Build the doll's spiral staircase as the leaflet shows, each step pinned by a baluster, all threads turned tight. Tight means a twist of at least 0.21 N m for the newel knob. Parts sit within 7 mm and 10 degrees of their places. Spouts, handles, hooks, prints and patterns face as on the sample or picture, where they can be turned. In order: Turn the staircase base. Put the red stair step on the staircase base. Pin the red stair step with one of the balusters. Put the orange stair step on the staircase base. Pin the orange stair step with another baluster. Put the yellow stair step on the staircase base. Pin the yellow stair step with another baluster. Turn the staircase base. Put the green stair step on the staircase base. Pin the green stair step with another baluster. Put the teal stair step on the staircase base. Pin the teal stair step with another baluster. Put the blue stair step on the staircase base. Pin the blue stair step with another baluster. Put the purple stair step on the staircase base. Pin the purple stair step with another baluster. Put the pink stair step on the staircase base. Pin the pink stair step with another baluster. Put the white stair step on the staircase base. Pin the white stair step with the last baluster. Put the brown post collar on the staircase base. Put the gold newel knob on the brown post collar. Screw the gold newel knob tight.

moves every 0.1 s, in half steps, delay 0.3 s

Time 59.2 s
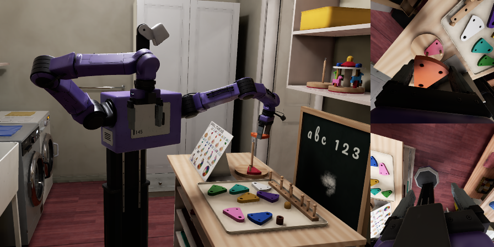C512 R467565534500600500419500441094e384520535 L616616721487599509438499422083e574540651

hold
L500516500
L501532498
L501542498
L501540498e508524500
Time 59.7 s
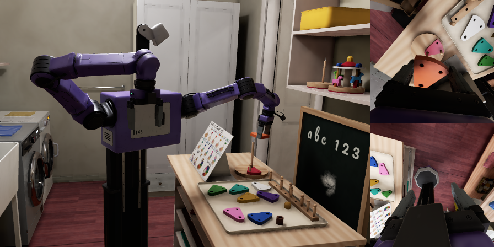C512 R467565534500600500419500441094e384520535 L616616721487599510438500422083e574540651

L500534500502500501500
L500530500
L500520500
hold
